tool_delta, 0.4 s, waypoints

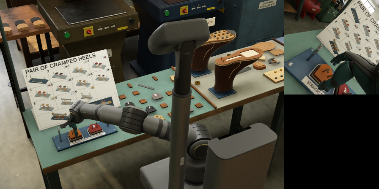R -327 1080 1224, 0 100 0, -45 0 89, 66, tips 13 0 105, 17 79 106, 3 79 106. Base. Camera 1133, -1 59 81, 100 2 0

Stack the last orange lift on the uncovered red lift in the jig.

R468502431500500500498t499500500i500499500m500499500 B500500500
